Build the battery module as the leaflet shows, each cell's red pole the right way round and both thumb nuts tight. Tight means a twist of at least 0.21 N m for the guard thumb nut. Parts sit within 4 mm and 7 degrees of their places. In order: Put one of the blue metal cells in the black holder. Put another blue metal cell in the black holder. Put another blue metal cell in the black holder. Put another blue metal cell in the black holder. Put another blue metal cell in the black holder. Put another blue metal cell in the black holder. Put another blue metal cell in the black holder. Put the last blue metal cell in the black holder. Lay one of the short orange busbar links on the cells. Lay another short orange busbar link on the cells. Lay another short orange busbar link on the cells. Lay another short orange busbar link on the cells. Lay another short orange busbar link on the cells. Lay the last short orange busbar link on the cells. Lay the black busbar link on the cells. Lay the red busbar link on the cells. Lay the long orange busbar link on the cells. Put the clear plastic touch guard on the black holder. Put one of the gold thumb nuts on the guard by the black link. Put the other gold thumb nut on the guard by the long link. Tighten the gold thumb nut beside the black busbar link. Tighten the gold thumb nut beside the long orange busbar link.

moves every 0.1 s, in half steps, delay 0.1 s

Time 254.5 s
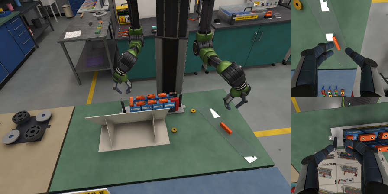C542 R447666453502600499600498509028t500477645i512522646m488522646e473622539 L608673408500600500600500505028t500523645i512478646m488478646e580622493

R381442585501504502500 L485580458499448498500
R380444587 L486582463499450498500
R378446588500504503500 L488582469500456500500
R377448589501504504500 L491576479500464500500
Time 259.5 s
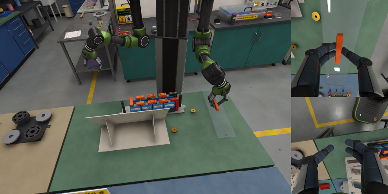C542 R401646485500600499600500504028t500477645i512522646m488522646e480622538 L586671423500600499600499491008t500511644i512486646m488486646e580622512

L393420581501554502500
L387426576501554502500
L382430570501554502500
L375434565500554503500
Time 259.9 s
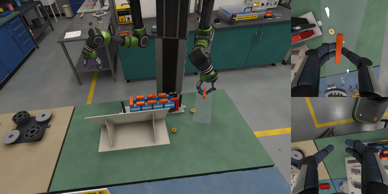C542 R401646485500600499600500504028t500477645i512522646m488522646e480622538 L570659435501600499593499463008t500511644i512486646m488486646e587621520

L373438559497554502500t500475486i500523489m500523489
L370446551494552505500
L371452546491550507500
L367458538491550507500
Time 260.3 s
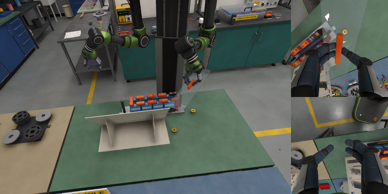C542 R401646485500600499600500504028t500477645i512522646m488522646e480622538 L551650444500600497579498439008t500511644i512486646m488486646e593621516

L364464531492550509500
L359472524497550505500
L356482517503550500500
L355494507506550495500
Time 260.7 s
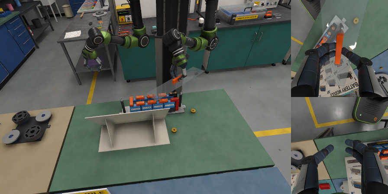C542 R401646485500600499600500504028t500477645i512522646m488522646e480622538 L531645448496600494561498421008t500511644i512486646m488486646e588622508

L358508500508550491500
L361528492508550491500
L372550489506552495500
L392574486503550498500
